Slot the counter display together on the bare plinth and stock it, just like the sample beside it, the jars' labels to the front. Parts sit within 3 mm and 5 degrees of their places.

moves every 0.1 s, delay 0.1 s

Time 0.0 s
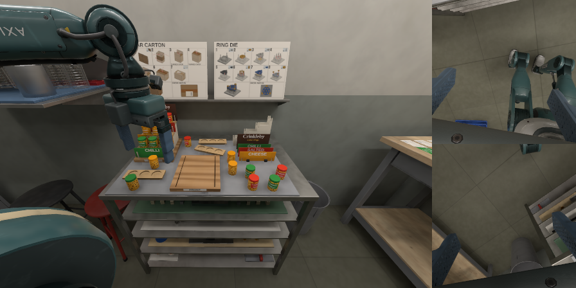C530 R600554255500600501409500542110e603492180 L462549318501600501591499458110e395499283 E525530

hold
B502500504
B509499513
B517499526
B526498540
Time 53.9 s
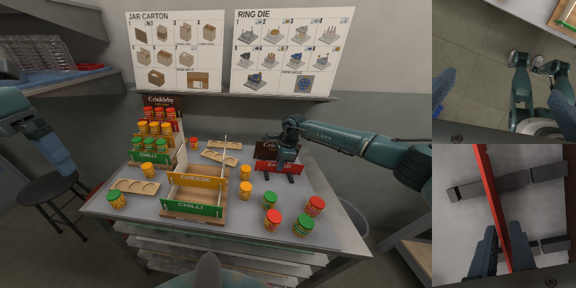C536 R568617363500600501513499599012e604551296 L424546291500600501600500504110e381497229 E498536

hold
hold
R500498500
R500489500
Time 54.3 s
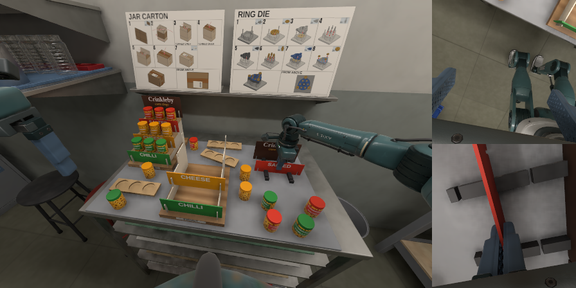C536 R568617362500600501513499599002e604551296 L424546291500600501600500504110e381497229 E498536

R498478499
R491468497
R482462494
R471458491500499500500
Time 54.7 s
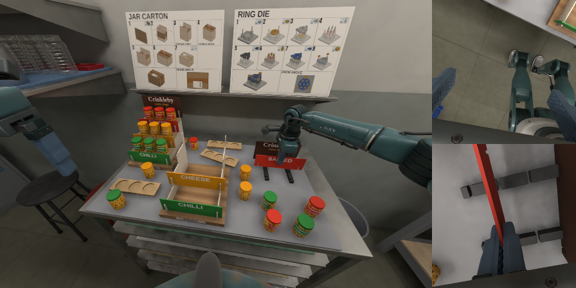C536 R565606362500600501513499599002e604547296 L424546291500600501600500504110e381497229 E498536

R463457488
R460457487499499500500
R458458487499499501500
R456461487
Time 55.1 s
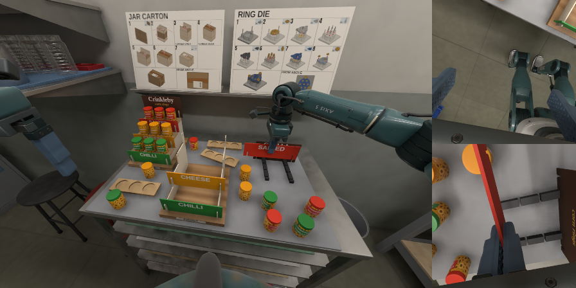C536 R549586356501600501511499599002e600540299 L424546291500600501600500504110e381497229 E498536

R453466488500499501500
R448476490
R444485492500500500500e463487514
R442493494500501499500
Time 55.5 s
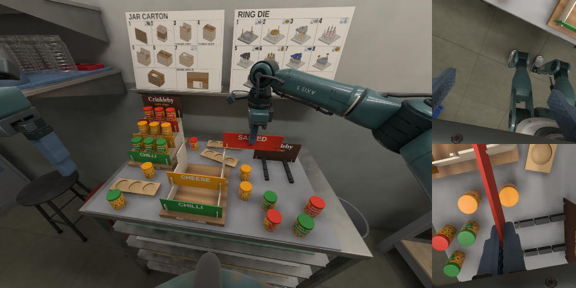C536 R527574351500600501511499599002e589533304 L424546291500600501600500504110e381497229 E498536

R441498495
R441500495500501500500
R442501495
R449504496500501500500
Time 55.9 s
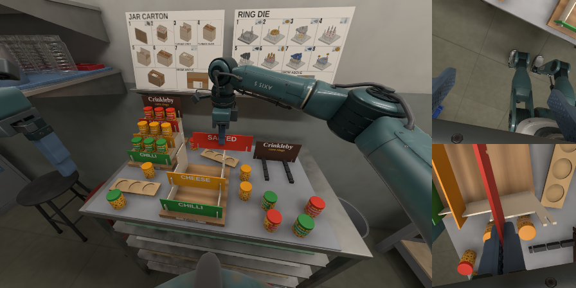C536 R501573348501600500512500599002e568530310 L424546291500600501600500504110e381497229 E498536

R459508497
R474512498
R487513499
R495508500
